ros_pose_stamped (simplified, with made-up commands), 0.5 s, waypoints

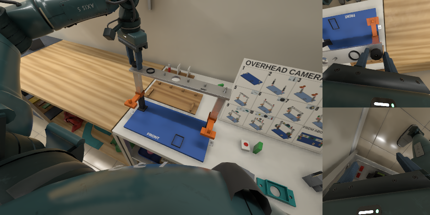R 137 -355 430, 0 -1 -100, -66 76 -1, 110. L 477 328 1056, 1 3 -100, 37 93 3, 41. Base. Head 26 49. Camera 100 34 1328, 60 29 -75, 44 -90 0
right_pose: {position: {x: 0.1374, y: -0.3546, z: 0.4295}, orientation: {x: 0.350, y: -0.937, z: 0.006, w: 0.000}}
right_gripper: {position: 0.1100}
left_pose: {position: {x: 0.4768, y: 0.3279, z: 1.0563}, orientation: {x: 0.186, y: 0.982, z: 0.014, w: 0.003}}
left_gripper: {position: 0.0407}
base: {forward: 0.0000, left: 0.0000, turn_left: 0.000}
head: {pan: 0.450, tilt: 0.848}

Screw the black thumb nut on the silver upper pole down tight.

right_pose: {position: {x: 0.1376, y: -0.3549, z: 0.4296}, orientation: {x: 0.349, y: -0.937, z: 0.006, w: 0.000}}
left_pose: {position: {x: 0.4767, y: 0.3277, z: 1.0578}, orientation: {x: -0.355, y: 0.935, z: 0.008, w: 0.012}}
